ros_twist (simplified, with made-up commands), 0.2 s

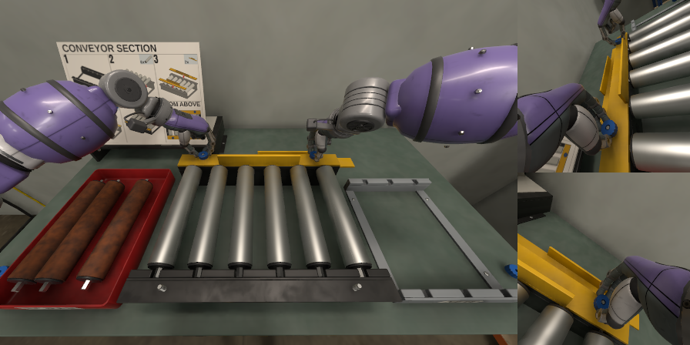R 572 -164 112, 0 0 -100, 100 0 0, 19, tips 11 29 123, 24 62 124, 6 64 125, -10 43 56. L 577 168 112, 1 -1 -100, -48 88 -1, 15, tips 12 -32 123, 21 -65 125, 5 -58 123, -11 -43 56. Base. Head 0 47. Camera 186 1 446, 68 0 -73, 0 -100 0

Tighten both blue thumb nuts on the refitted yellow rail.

right_twist: {linear: {x: -0.004, y: 0.001, z: 0.000}, angular: {x: -0.02, y: 0.02, z: -0.86}}
right_gripper: {position: 0.004}
right_thumb: {thumb_x: 0.000, thumb_y: 0.000, thumb_z: 0.000}
right_index: {index_x: 0.000, index_y: 0.000, index_z: 0.000}
right_middle: {middle_x: 0.000, middle_y: 0.000, middle_z: 0.000}
right_ring: {ring_x: 0.000, ring_y: 0.000, ring_z: 0.000}
left_twist: {linear: {x: 0.000, y: 0.000, z: 0.000}, angular: {x: 0.00, y: 0.00, z: 0.00}}
left_gripper: {position: 0.000}
left_thumb: {thumb_x: 0.000, thumb_y: 0.000, thumb_z: 0.000}
left_index: {index_x: 0.000, index_y: 0.000, index_z: 0.000}
left_middle: {middle_x: 0.000, middle_y: 0.000, middle_z: 0.000}
left_ring: {ring_x: 0.000, ring_y: 0.000, ring_z: 0.000}
cmd_vel: {linear: {x: 0.000, y: 0.000}, angular: {z: 0.00}}
head: {pan: 0.00, tilt: 0.00}
